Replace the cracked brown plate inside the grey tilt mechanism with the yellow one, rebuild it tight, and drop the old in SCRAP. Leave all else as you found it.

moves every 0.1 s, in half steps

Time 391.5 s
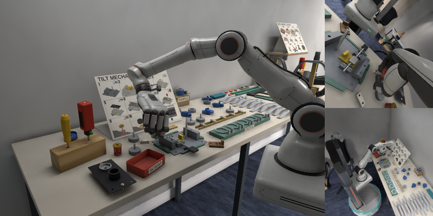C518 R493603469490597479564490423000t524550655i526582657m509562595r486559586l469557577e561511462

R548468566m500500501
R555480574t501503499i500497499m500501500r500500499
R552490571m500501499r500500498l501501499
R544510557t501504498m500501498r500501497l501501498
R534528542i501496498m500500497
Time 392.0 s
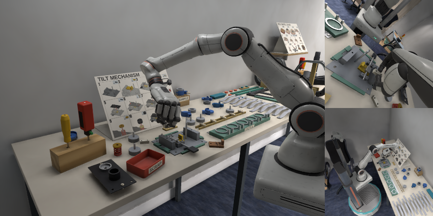C518 R505601487490597478563489423000t525551654i526582657m509563594r486559583l470558576e568508469

R520540525r499501498l500501498
R509540511t500503499
R504532502
R503518500t500502499i500497499l501500500
R503504500t500503499m500500501r500500501l501499501
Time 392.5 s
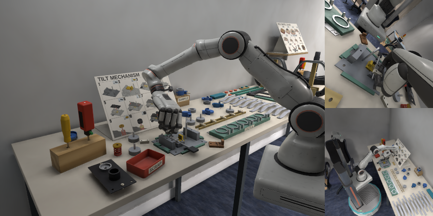C518 R507609489491597478564489424000t525551654i526582657m509563592r485560582l469559574e567511472

R503500500t500502499i500498499m500500502r500499502l501499502
Rm500500503r500499502l501499502
R502498499r500499502
Rm500500502l501500501
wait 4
R503500500
R501502502
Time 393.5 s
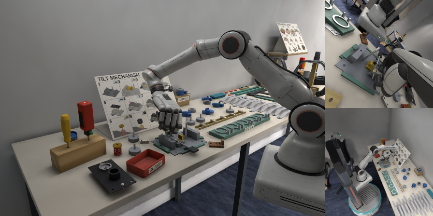C518 R507609489491597479564489424000t525551654i526582657m509562596r486559585l470557577e567511472

R500506500500498500500
R500508500
R502510499
R503508500
R503506500
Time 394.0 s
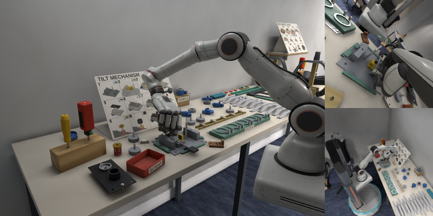C518 R507612489491597478564489424000t525551654i526582657m509562596r486559585l470557577e566512472

hold
R502500499
hold
hold
hold
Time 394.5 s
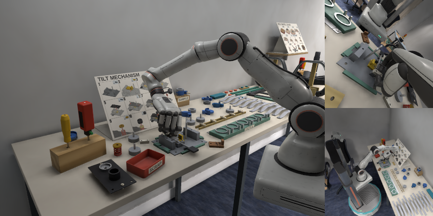C518 R507612489491597479564489424000t525551654i526582657m509562596r486559585l470557577e566512472

hold
Rt500501500i500499500
R503496500t499500500i500499500l500500501
Rt500499500i500501500l500500501
Rt500498500i500502500l500500499
Rt501498500i500503500l501500499
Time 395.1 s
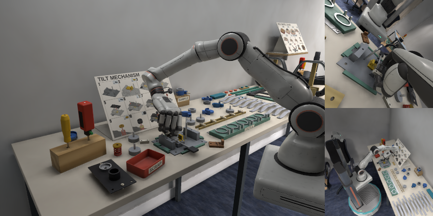C518 R507612489491597479564489424003t524549654i525584657m509562596r486558585l469557577e566512472

Rt500497500
R502496499t500498500i499502500m500500503r500500503l501500502
R502492499r500498504
R502486499m500499507r500499506l500499502
R501482502r500499504l500499502
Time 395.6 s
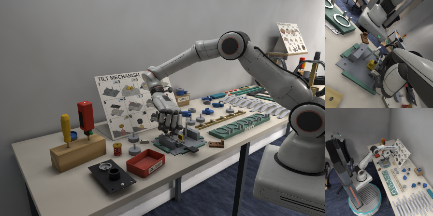C518 R507610489491597479564489424007t524546654i525587657m509561601r486557590l469557579e566511472

R501480502i500500499r500500503l500500502
R503480500m500501503r500500503l501500502
R502484499l501500502
R502488499l500500502
R500492500l500500502
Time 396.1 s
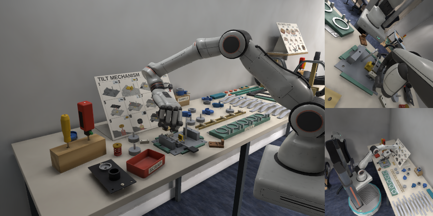C518 R507606489491597479564489424007t524546654i525587656m509562605r486557594l469556583e567510471

hold
Rl501499501
Rl501499501
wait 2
R502496499500492500500
R502492499500484500500
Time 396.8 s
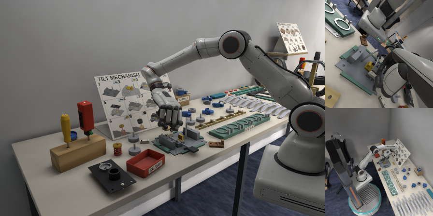C518 R507606489492597478567489427007t524546654i525587656m509562605r486557594l470555584e567511471

R500486500500472500500
R499484498500460500500
R495486497500448500500
R490488498502438499500
R483494495502434499500
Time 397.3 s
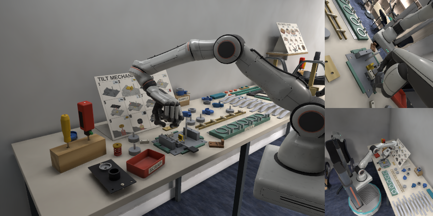C518 R505602489501597476593490464007t524546654i525587656m509562605r486557594l470555584e561514467

R478502495502432499500
R475510494502432499500
R474512493502432499500
R474512493502432499500
R474510493503432500500
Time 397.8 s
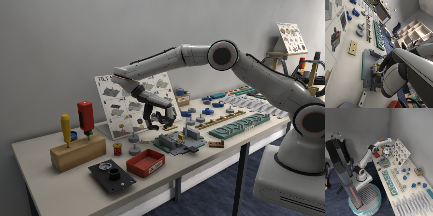C518 R499605488516597482596489526007t524546654i525587656m509562605r486557594l470555584e553519457

R474510493503430500500
R474510493501432502500
R474510493501432502500
R474508493503430503500
R475508492503432503500
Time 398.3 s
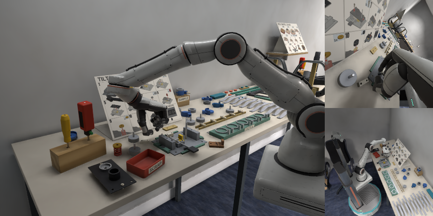C518 R492608487524597495560489579007t524546654i525587656m509562605r486557594l470555584e555512445

R475510492501432502500
R477510493500432503500
R478508492501434504500
R479510493501436504500
R482512494500442503500
